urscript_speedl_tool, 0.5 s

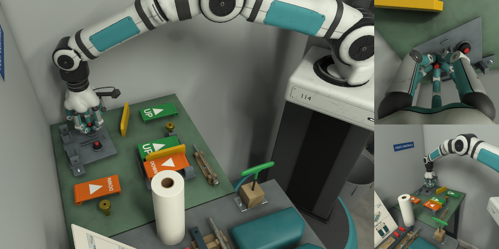R -302 706 746, 0 100 0, -78 0 -63, 17, tips 0 -16 145, 15 -5 144, 9 13 145, -10 14 145, -16 -5 145. Base. Camera 754, 0 69 73, 100 0 0

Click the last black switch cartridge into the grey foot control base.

speedl(in_tool([-0.004, 0.001, 0.014, 0.00, 0.00, 0.00]), a=5)
rq_move(219)
set_thumb([0.000, 0.000, 0.000])
set_index([0.000, 0.000, 0.000])
set_middle([0.000, 0.000, 0.000])
set_ring([0.000, 0.000, 0.000])
set_little([0.000, 0.000, 0.000])
set_base([0.000, 0.000, 0.000])
